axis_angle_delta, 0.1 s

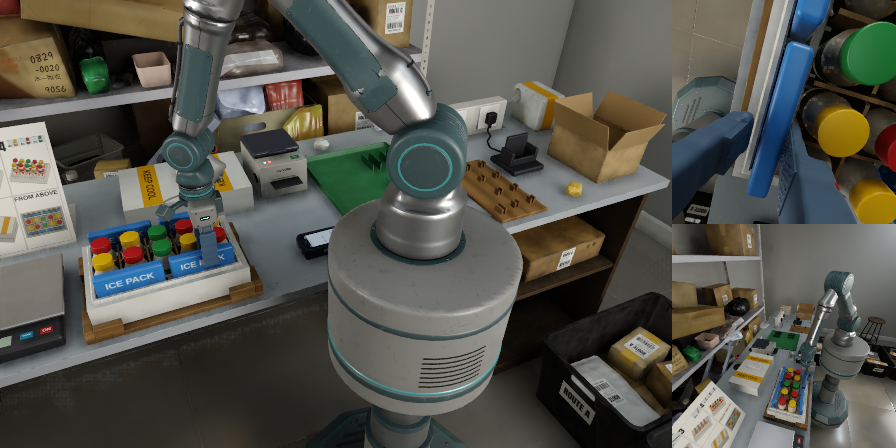R 238 384 110, 1 0 -100, 99 17 1, 29. Base. Camera -651 340 790, 79 -21 -58, -25 -97 1

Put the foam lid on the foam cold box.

position: 0.0 0.1 1.3
base: 0.0 0.0 0.0
